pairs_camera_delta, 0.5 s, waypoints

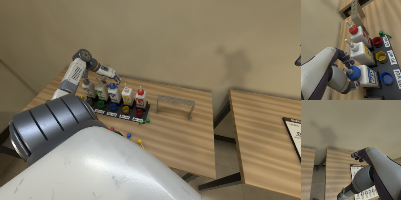R 417 -131 355, 0 61 79, 69 -57 44, 96, tips 15 -12 123, 21 106 124, 4 106 125, -13 107 122, -28 104 102. L -235 -92 815, 1 61 79, -99 10 -7, 44, tips 15 -17 124, 24 -76 126, 6 -76 125, -10 -40 61, -22 -40 55. Base. Head 44 52. Camera 774, 0 -61 -79

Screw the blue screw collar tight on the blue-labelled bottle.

R: position x=+0 y=+0 z=+0 rotation rx=+0.0 ry=+0.1 rz=+0.0 | L: position x=-1 y=-1 z=-1 rotation rx=+0.9 ry=-41.1 rz=-53.9 grip=-1 thumb thumb_x=+0 thumb_y=+0 thumb_z=+0 middle middle_x=+0 middle_y=+0 middle_z=+0 ring ring_x=+0 ring_y=+0 ring_z=+4 little little_x=+1 little_y=+1 little_z=+4 | base forward=+0 left=+0 turn_left=+0.0
